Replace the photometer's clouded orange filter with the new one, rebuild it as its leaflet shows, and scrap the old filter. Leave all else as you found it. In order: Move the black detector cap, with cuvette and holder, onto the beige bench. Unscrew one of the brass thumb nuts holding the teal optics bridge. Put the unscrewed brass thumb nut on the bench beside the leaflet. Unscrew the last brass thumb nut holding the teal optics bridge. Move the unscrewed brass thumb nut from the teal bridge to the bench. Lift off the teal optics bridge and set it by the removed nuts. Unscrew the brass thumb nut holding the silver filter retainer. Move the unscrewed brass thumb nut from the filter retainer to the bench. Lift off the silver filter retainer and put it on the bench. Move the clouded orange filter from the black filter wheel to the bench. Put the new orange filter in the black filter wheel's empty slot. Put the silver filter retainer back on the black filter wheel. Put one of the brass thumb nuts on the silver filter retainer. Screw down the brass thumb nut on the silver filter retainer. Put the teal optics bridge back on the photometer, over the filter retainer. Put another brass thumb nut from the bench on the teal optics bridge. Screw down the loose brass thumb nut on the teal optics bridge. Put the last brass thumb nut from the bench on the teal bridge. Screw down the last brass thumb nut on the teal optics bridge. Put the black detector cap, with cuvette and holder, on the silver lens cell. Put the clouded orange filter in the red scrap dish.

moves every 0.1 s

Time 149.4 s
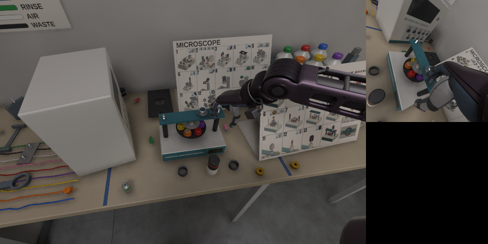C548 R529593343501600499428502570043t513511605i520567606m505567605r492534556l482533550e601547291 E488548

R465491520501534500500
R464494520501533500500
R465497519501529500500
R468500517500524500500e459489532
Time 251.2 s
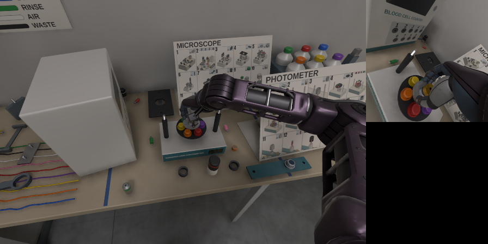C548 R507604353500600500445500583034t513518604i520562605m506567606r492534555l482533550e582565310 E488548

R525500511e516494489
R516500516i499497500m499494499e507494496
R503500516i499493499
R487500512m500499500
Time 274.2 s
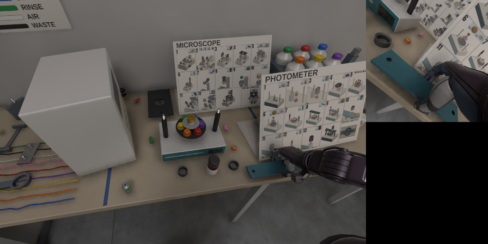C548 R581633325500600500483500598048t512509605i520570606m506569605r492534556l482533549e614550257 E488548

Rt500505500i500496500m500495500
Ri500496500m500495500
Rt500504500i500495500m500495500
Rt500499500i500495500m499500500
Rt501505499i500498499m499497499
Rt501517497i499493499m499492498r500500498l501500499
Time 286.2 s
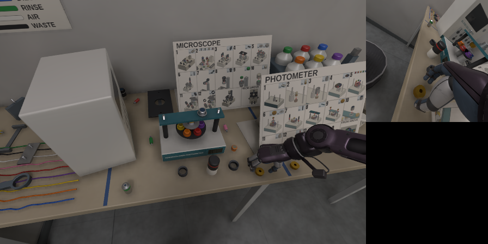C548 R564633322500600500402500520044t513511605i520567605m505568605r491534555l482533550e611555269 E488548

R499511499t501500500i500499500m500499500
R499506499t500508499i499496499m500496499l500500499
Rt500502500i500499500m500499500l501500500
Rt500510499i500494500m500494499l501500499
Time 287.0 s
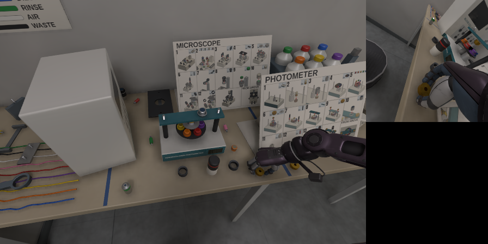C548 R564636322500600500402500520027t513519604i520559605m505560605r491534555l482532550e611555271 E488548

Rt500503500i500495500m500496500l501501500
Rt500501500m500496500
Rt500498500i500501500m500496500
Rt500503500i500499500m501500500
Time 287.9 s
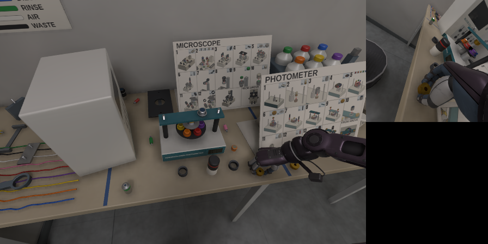C548 R564636322500600500402500520022t513522604i520556606m505556605r492534553l482533548e611555271 E488548

Rt501511497i500493498m500494498r500500498
Rr500500498l500500498
Rr500500498l500500498
R499497500t501512497r500500498
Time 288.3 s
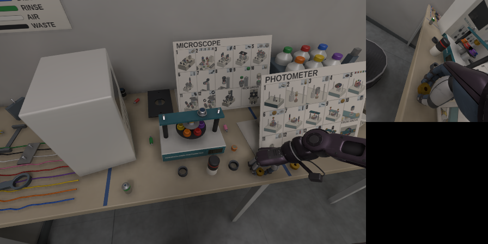C548 R564636322500600500402500520021t513522604i521555605m505556605r492534550l482533545e611555271 E488548

R498485501r500500498l500501498
R495472501i498493498r500501498
R487463504500499500500t501513497m500494498
R478459508500498500500r500501499l500501499
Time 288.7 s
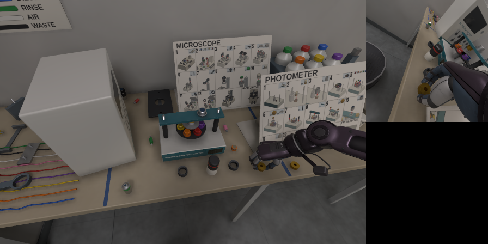C548 R562626323500600501402500519021t513522604i520555605m505556605r492535548l482534543e612554268 E488548

R469460511499498500500t501515496i499492498
R464464513499498500500m500493498r500501499
R461468514500497500500
R458470514500497501500
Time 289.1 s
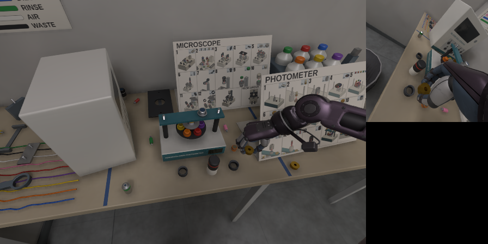C548 R548610329501600500401501516021t513522604i520555605m505556605r492536547l482535543e609552276 E488548

R457473515500497501500
R456475516500497500500e480485536
R455477516500497500500e476481537
R454478516500497500500e473483536
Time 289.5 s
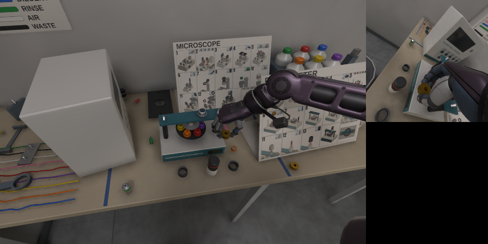C548 R529599336500600500401500511021t513522604i520555605m505556605r492536547l482535543e600546292 E488548

R454480516500497500500
R454482516501497501500
R453484517501498501500
R452485517500498500500
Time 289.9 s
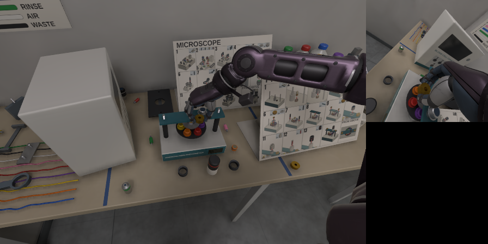C548 R509590343500600500400500507021t513522604i520555605m505556605r492536547l482535543e586540307 E488548

R452489516500498500500
R453493516e460493523
R459498514501499501500e463496519
R467504511e470501514
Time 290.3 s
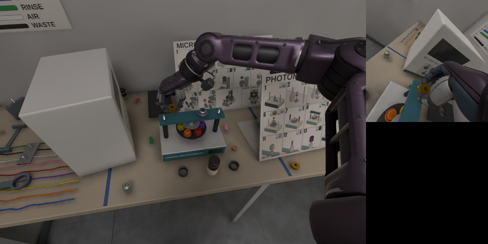C548 R490588350500600499400500504021t513522604i520555605m505556605r492536547l482535543e569538317 E488548

R480511506e482504508
R491513502e492506504
R498508500
hold
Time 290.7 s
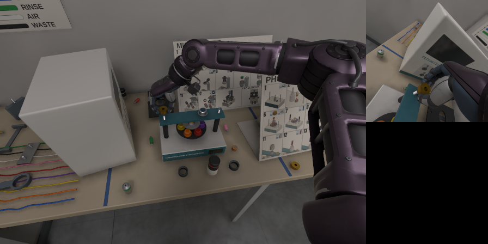C548 R484592353500600500400500504021t513522604i520555605m505556605r492536547l482535543e563540320 E488548

R500500499
R499500499
hold
R499501497
R499502496500500499500
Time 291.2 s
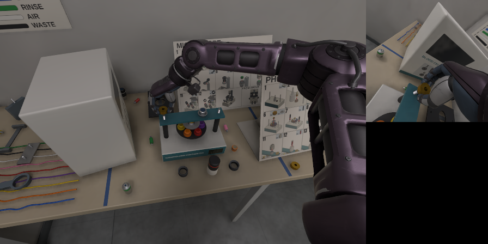C548 R484593352500600500400500504021t513522604i520555605m505556605r492536547l482535543e564540320 E488548

R500503497
R499504498
R499504499
R499504499
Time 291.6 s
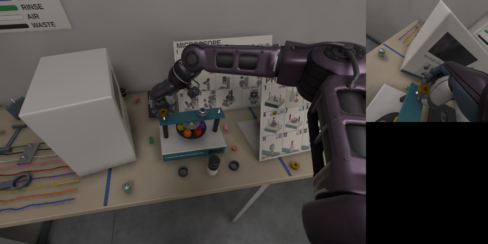C548 R484594352500600500400500504021t513522604i520555605m505556605r492536547l482535543e563541320 E488548

R499504499
R499504499
R499504499
R499504499
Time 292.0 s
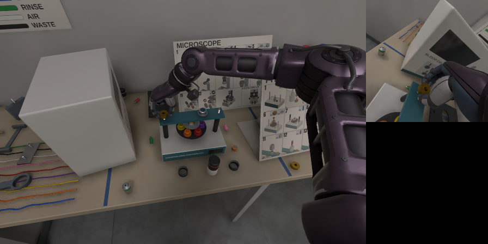C548 R484597352500600500400500504021t513522604i520555605m505556605r492536547l482535543e563542320 E488548

R499504498
R500503499
R500502499
hold
Rt502515496
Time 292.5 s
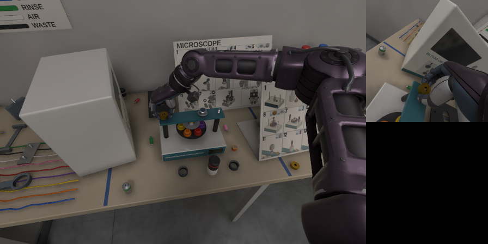C548 R484598352500600500400500504021t513522604i520555605m505555605r492536547l482535543e563543320 E488548

R499500499
hold
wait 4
R499500499500508500500
R499500499500517499500
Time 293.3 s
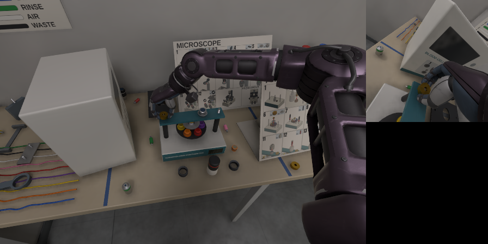C548 R484598352500600500401500512021t513522604i520555605m505555605r492536547l482535543e563542320 E488548

R500500499501526499500
R500500499501533500500
R500500499500536500500
R499500499499535500500e490479498
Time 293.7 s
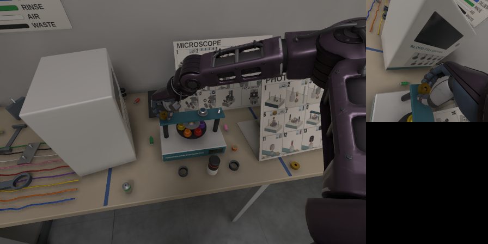C548 R484598352501600500414501552021t513522604i520555605m505556605r492536547l482535543e563531318 E488548

R499500500500522501500
R499500499500509501500
R499500499500502500500
hold
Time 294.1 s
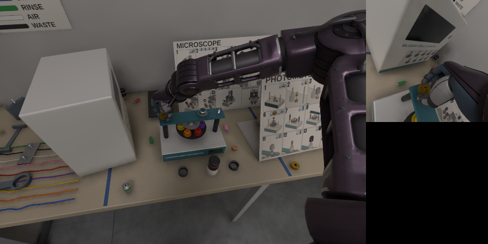C548 R484598352500600500426500568021t513522604i520555605m505555605r492536547l482535543e561529318 E488548

hold
Rt502511497i499494499m500495498
Rt501504499i500498499m500498499
Rt500499500i500501500m500501500
Rt500497500i500503500m500503500
Rt500495500i500505500m500505500
Rt500495500i500506500m500506500r500500503l500499503
Rt500498500m500503500r500499503
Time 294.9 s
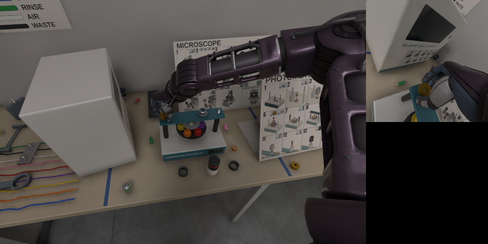C548 R484598352500600500426500568031t513517604i521560605m505561605r492536548l482535543e561529318 E488548

Ri499502500r500498506l500498505
Rl500500503
Rr500500503l500500502
Rr500500502l500500501
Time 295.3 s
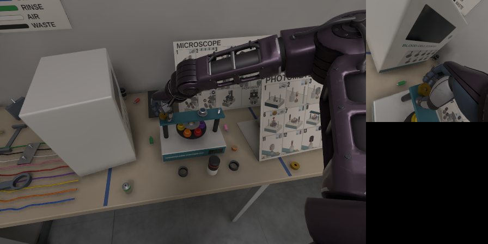C548 R484598352500600500426500568033t513516604i520562605m505562605r492534554l482533548e561529318 E488548

Rl500500501
hold
Rr500500501l501499502
hold
R500500499
R500500498
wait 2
